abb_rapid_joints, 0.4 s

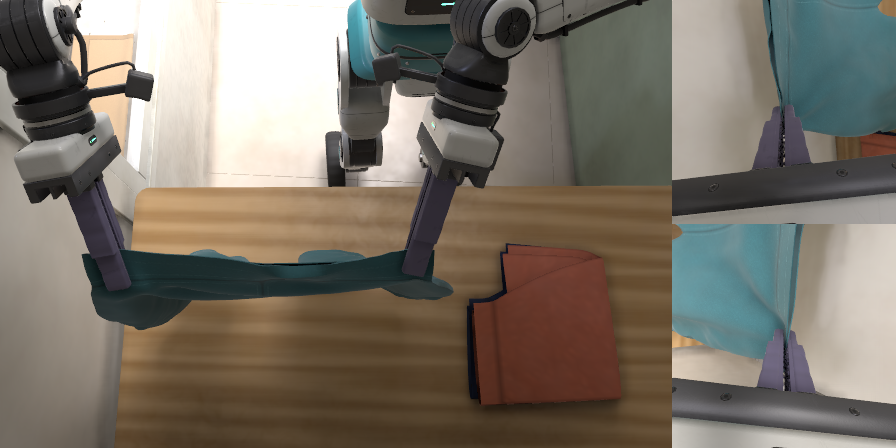R joints 144 73 -106 83 -80 77 -81, 550 -471 552, 76 12 -63, 64 -2 77, 3. L joints 142 -4 -107 71 -78 60 -19, 554 -145 552, 74 -27 -62, -64 2 -77, 3. Torso joints 401. Base. Camera 673 -240 1193, -25 2 -97, 6 100 0
T_ROB_R: MoveAbsJ [144.2,73.2,-106.1,83.3,-80.3,76.7,-80.9], vmax, fine, tool0;
T_ROB_R: g_MoveTo 3.3;
T_ROB_L: MoveAbsJ [142.2,-4.3,-106.6,71.2,-77.5,59.8,-18.6], vmax, fine, tool0;
T_ROB_L: g_MoveTo 3.3;
Set_torso [401.3];
Set_base [0.0,0.0,0.0];

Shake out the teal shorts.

T_ROB_R: MoveAbsJ [132.6,70.3,-110.5,79.4,-80.9,46.5,-85.1], vmax, fine, tool0;
T_ROB_R: g_MoveTo 0.0;
T_ROB_L: MoveAbsJ [134.9,-8.7,-118.5,65.9,-96.9,43.8,-10.0], vmax, fine, tool0;
T_ROB_L: g_MoveTo 3.2;
Set_base [-0.1,0.0,0.0];
